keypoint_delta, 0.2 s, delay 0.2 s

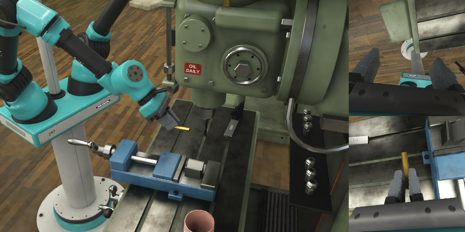R -5 605 836, 65 74 -18, -26 0 -97, 11. L 169 489 1168, 0 100 0, -61 0 -79, 94. Camera 726, 0 57 82, 100 0 0

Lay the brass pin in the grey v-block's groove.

R498502420495500481499500503 L500500500
